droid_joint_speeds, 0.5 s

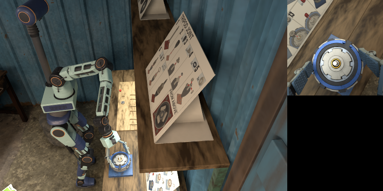R joints 15 67 -59 103 -76 -45 -77, 386 -511 891, 30 -36 -88, -76 -65 0, 116. Torso joints 419. Base. Camera 434 -1378 2135, 9 75 -65, 99 -14 -2

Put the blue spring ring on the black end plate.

[0.00, 0.00, 0.00, 0.01, 0.01, 0.00, -0.01, 0.05, 0.000, 0.000, 0.000, 0.000]
